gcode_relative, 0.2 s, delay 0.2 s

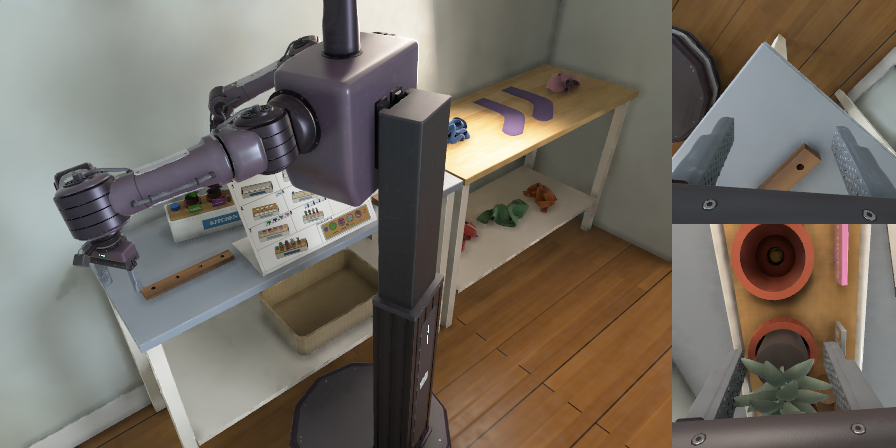R 579 -154 112, 0 -1 -100, -84 55 -1, 59. L 464 369 156, 0 0 -100, 96 28 0, 75. Base. Camera -492 841 985, 46 -66 -59, -84 -55 -4

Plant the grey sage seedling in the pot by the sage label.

T1 G91 G1 X0.0 Y0.0 Z0.0 A0.0 B0.0 C0.0 S55.3
